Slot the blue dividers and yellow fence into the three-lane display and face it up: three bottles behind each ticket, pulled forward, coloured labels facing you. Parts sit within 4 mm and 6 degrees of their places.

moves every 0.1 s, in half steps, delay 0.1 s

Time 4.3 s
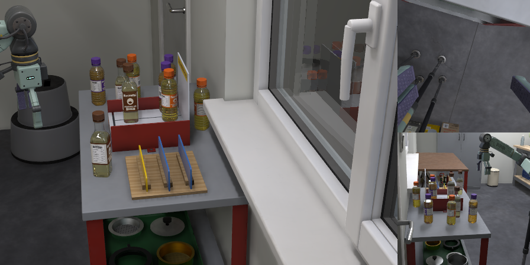C526 R397664609500600500542500409120e319643589

hold
B504498500
B516493500
B531487500
B544482500
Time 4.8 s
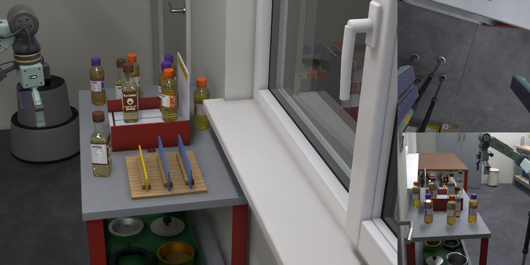C526 R401663609501600500542500409120e321643589

B551480500
B551479499
B543482499
B533486500
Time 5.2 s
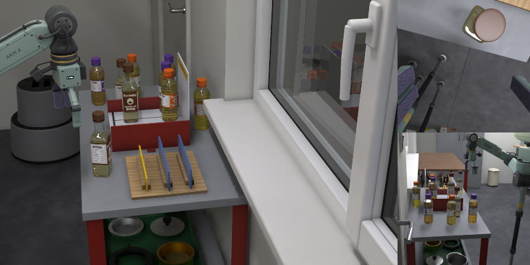C526 R423664610500600500542500409120e342643590

B516493500
hold
hold
hold
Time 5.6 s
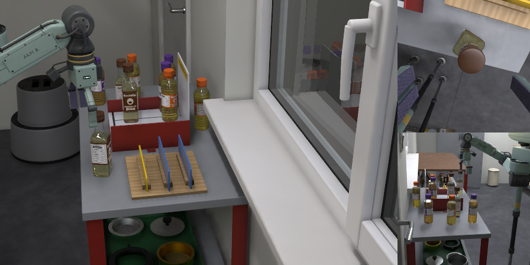C526 R430664610500600500542500409120e352643590

hold
hold
hold
R500482500e493470504
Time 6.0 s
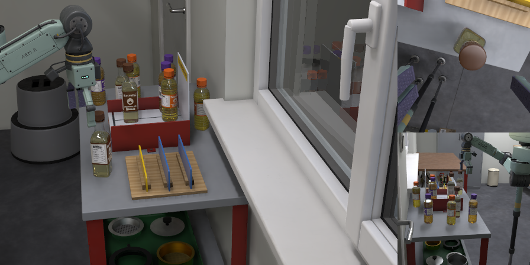C526 R429664610500600500542500409120e351643590

R500462500e489442509
R499436502e487416517
R502424507500498500460e488402526
R511426526500498500460e499404531
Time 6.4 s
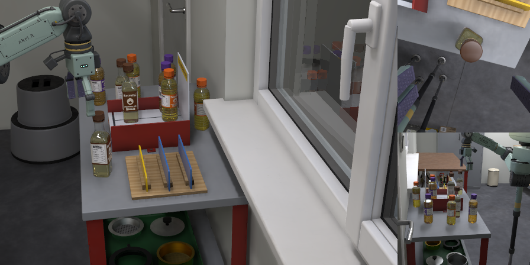C526 R430655611500600500542500409120e349633592

R518446551500498500460e525446520
R529464579500498500460e553482509
R538476603500498500460e570488510
R542480619500500500460e585488517
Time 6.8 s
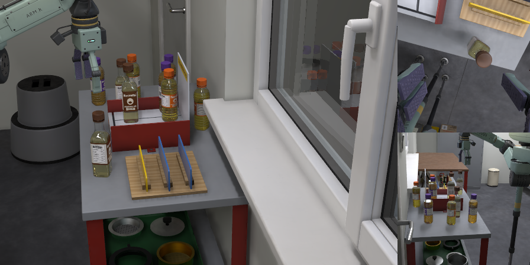C526 R434644623500600500543500410097e354620597

R542480625500500500460e593490523
R542480625502498499466e600494529
R542482619e598494535
R540484612e596496541
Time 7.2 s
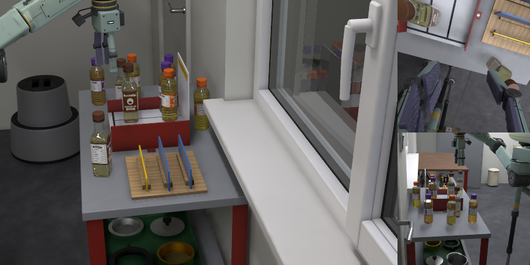C526 R443640648500600500544500410061e373617601

R537486607500498500500e593496546
R530490588e577500543
R527494572e560500536
R519498549
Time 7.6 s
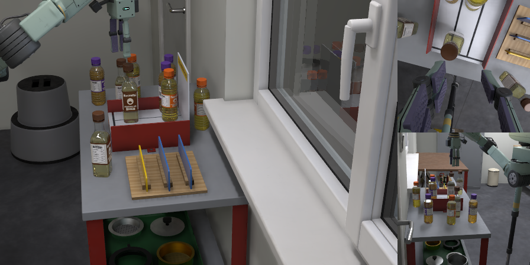C526 R450637669499600499545500411050e391616611

R511500533501498498500
R504500516
hold
R500500500
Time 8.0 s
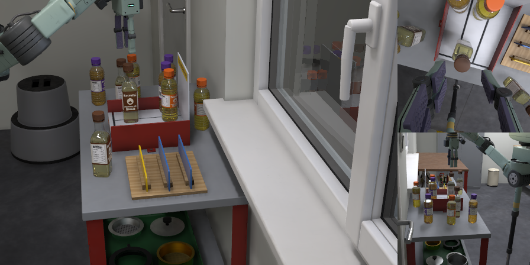C526 R452637675500600499546499411050e397615615

hold
hold
hold
R498526501
R498552501
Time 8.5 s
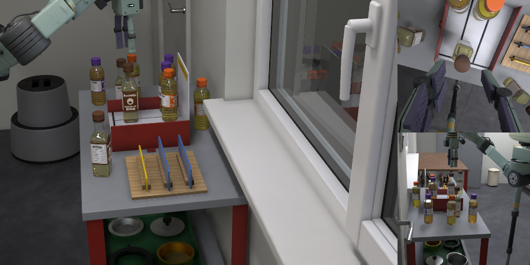C526 R452637675500600500546500411050e397615615

R498560501e497528482
R500552500e489508488
R498544499e480492490
R498538499502500501489e484496491
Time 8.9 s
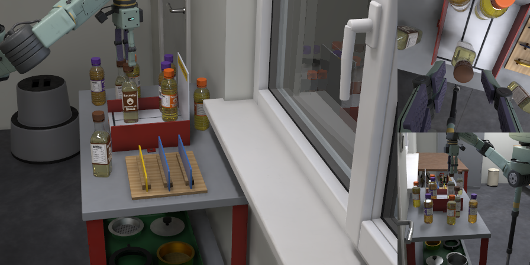C526 R451648675500600499546499411050e396620612

R500530500e492504493
R501524498e499510496
R500512500500500500500
hold
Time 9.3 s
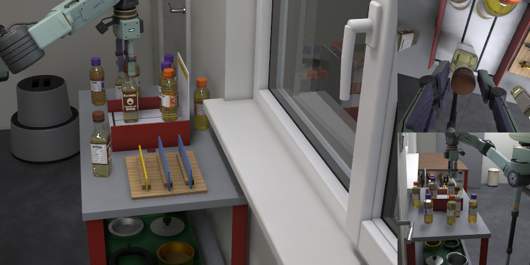C526 R451654675500600500546500411039e394620610

hold
R500500500500500500480
hold
hold
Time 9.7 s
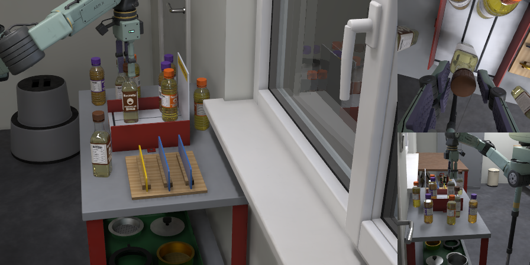C526 R451655675500600500545500411037e394620610

hold
hold
hold
hold
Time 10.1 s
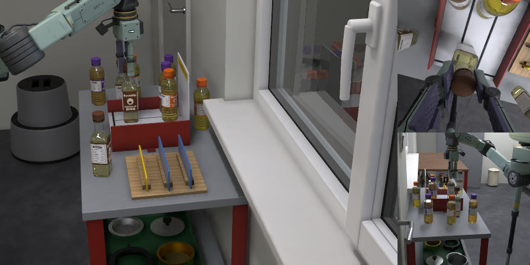C526 R451655675500600500545500411028e394620610

hold
R500496500
R500480500
R502460499
R509440492
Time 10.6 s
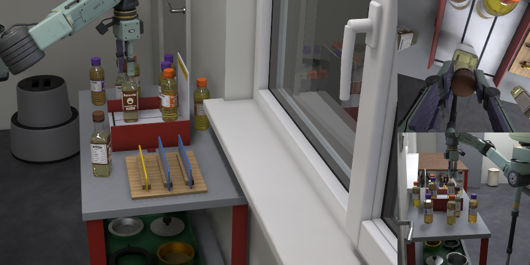C526 R451654675500600500545500411027e394620610

R520432483
R539452466500498500500
R559478449500496500500
R579498438498496499500
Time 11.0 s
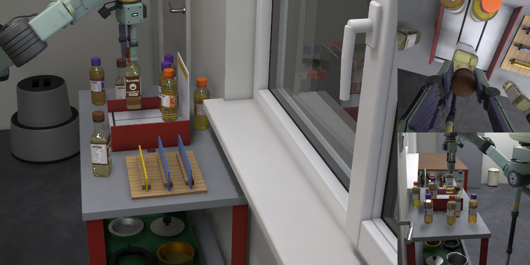C526 R455642671500600500546500411027e396616614

R588508441499496498500
R592530458499496498500
R586550475499496498500
R567554491e532524518
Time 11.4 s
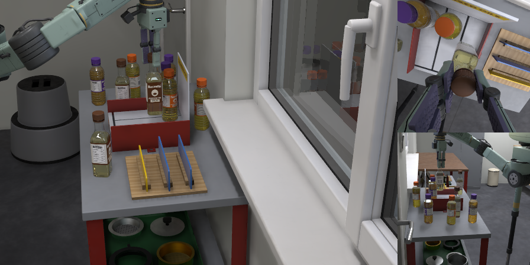C526 R473644660499600501549501413027e403620617

R544544498e521514513
R520524502
hold
hold
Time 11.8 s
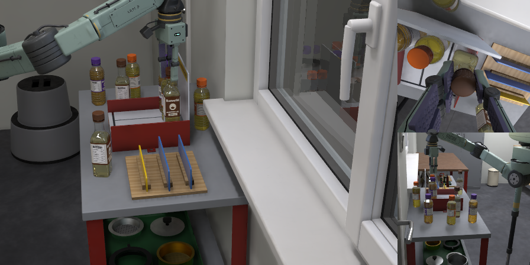C526 R483653659500600500550500413027e408624620

hold
hold
R500504500
R500510500
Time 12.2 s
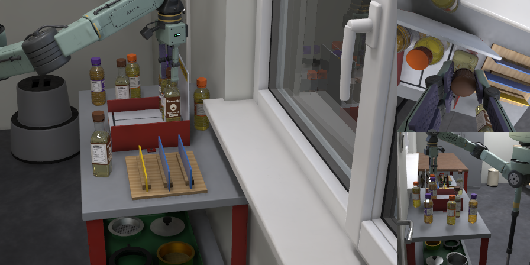C526 R483653659500600500550500413027e408624620

R500510500
R499508502500498500511
hold
hold
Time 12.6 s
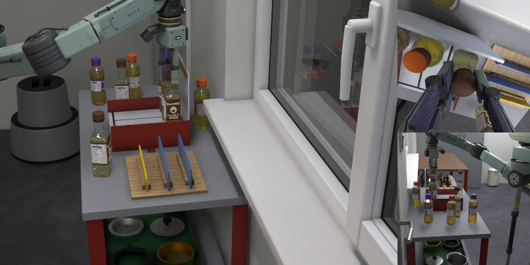C526 R483655659500600500550500413029e408625619

hold
hold
hold
R500482500500496500500
R498462499500490500500
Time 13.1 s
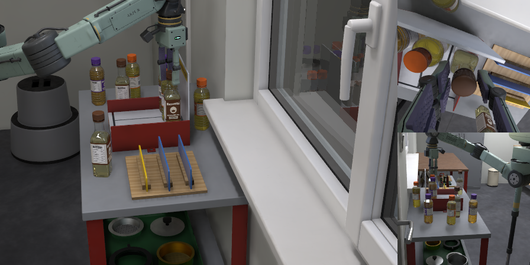C526 R483655659500600500550500414038e408625619

R499448498500478500500
R496450493500468500490
R491466481500456500500e485472500
R484488464500446500500e469474485
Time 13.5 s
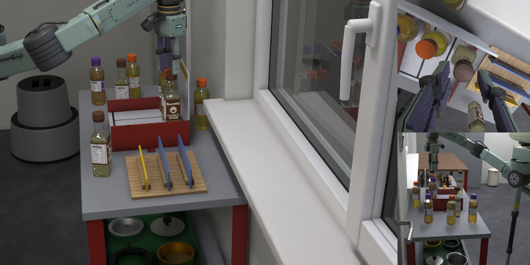C526 R482646659500600500562500422038e409622622

R471504435500442500500e457496462
R463516412500438500500e449514447
R467542392500436500500e440518443
R479570381500436500500e443530446
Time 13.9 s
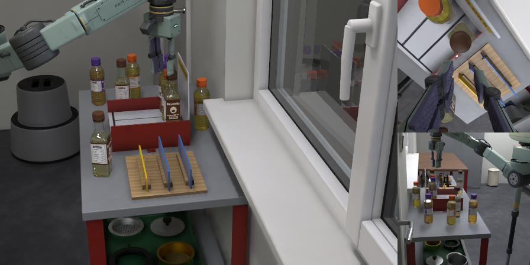C526 R478645649500600500585500448028e400620615

R497596374499436502500e453534455
R513610377500440500500e473544465
R521610392498450499500e488550476
R521604408498460499500e499556483
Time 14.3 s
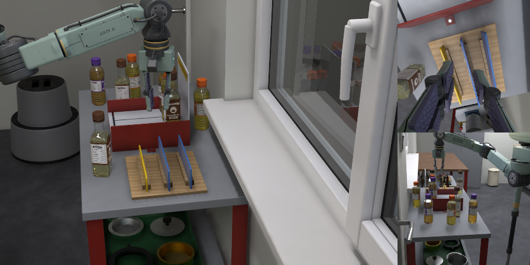C526 R476663622500600501600500495028e391627605

R518580432498472499500e503542490
R512550460498484499500
R507522483499492498500
hold
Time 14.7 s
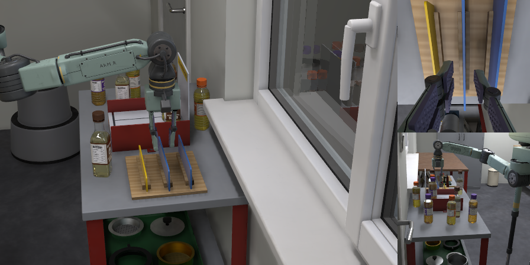C526 R479680607499600500599500517028e391636603

hold
hold
hold
R500512500
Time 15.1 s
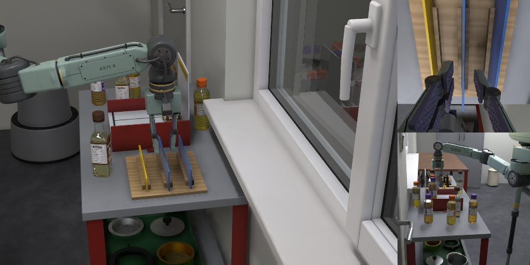C526 R480681606500600500598500518028e391637603

R500526500
R499540502
R499544502500500500485
R498538499
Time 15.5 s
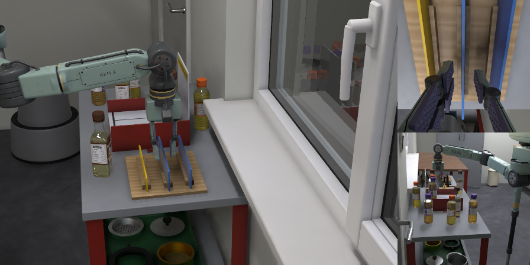C526 R480687607500600500598500518028e390639602

R500524500500500500472
R500510500
hold
R500500500
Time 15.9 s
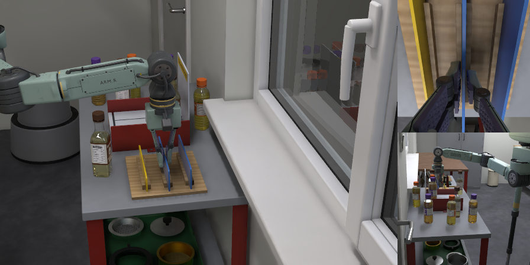C526 R480691606500600500598500518004e390643601

hold
hold
R500498500
R500490500
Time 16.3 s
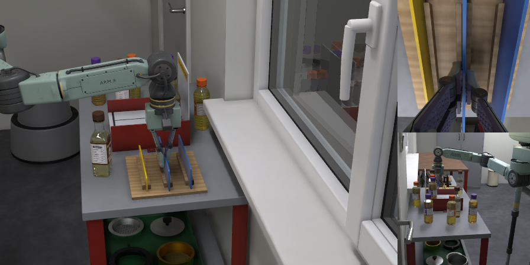C526 R480691606500600500598500518003e390643601

R500478500e505482504
R500456500e507472506
R499440502e508466509
R496428505e503464509
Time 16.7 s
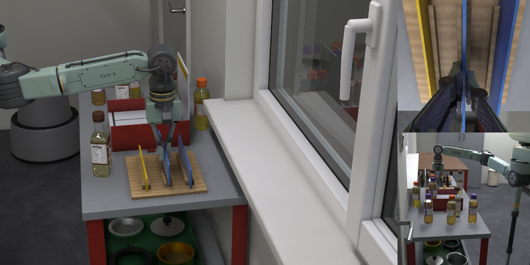C526 R480685606500600500598500518003e390640602

R490428512e500464508
R475440528e484468499
R459460546e470480489
R440480570499504502500e457486483
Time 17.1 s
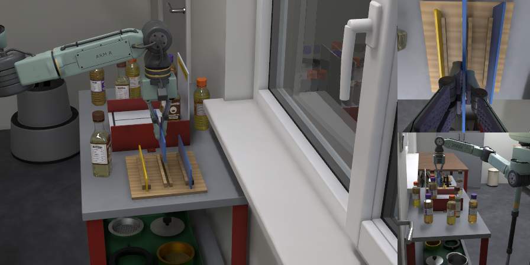C526 R476672611501600500598499518003e389632603

R426492589501512502500e449490481
R420498602501536502500e451488483
R423500605504562501500e459474492
R432500609504586501500e466454502
